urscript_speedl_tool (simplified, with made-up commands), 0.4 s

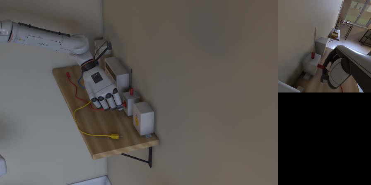R -71 1019 1553, 36 93 10, 36 -3 -93, 0, tips 21 53 155, 27 77 157, 9 64 89, -14 61 80, -31 59 72. Base. Camera 1050, 1 52 85, 100 -1 0

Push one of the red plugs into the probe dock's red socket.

speedl(in_tool([-0.023, -0.001, -0.005, 0.00, 0.00, 0.00]), a=5)
rq_move(254)
set_thumb([0.000, 0.000, 0.000])
set_index([0.000, 0.000, 0.000])
set_middle([0.000, 0.000, 0.000])
set_ring([0.000, 0.000, 0.000])
set_little([0.000, 0.000, 0.000])
set_base([0.001, 0.000, 0.000])
